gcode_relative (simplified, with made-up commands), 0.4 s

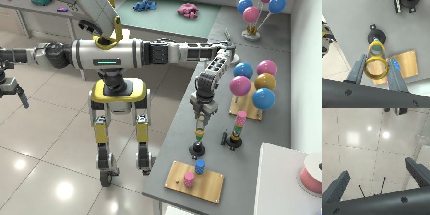R 283 -370 318, 0 0 -100, 0 100 0, 110. L 288 394 214, 0 0 -100, 79 61 0, 39. Base. Camera 1044 206 1030, -72 2 -70, 3 100 -1

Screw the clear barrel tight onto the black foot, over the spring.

T2 G91 G1 X0.0 Y0.0 Z-16.4 A0.0 B0.0 C0.0 S33.3
